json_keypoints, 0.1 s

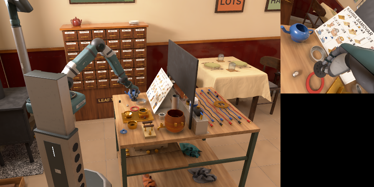R 566 -295 106, 2 1 -100, 83 -56 1, 5, tips 15 37 124, 21 56 125, 4 57 125. Base. Camera -1069 -942 974, 85 31 -43, 33 -94 -1
{"arm": {"points": [563.2, -296.8, 226.0, 556.0, -288.4, 105.9, 576.4, -302.0, 106.2], "thumb": [15.1, 36.7, 123.8], "index": [21.0, 55.7, 125.2], "middle": [4.5, 56.6, 124.8]}, "base": [0.0, 0.0, 0.000]}

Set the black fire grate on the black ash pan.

{"arm": {"points": [519.5, -337.3, 236.8, 517.1, -329.4, 116.7, 532.3, -342.3, 117.2], "thumb": [16.8, 46.0, 120.8], "index": [20.3, 48.1, 122.2], "middle": [3.9, 54.2, 123.5]}}
